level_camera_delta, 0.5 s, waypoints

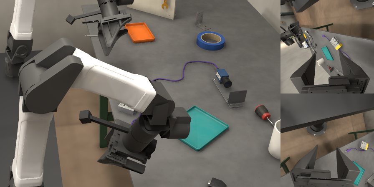R -44 782 817, -33 88 35, 20 -30 93, 60. L -64 753 1250, 32 61 -72, -11 78 62, 75. Camera 1716, 3 59 80, 100 -6 0

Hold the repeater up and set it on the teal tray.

R526515524497448483497 L534525487515550460500
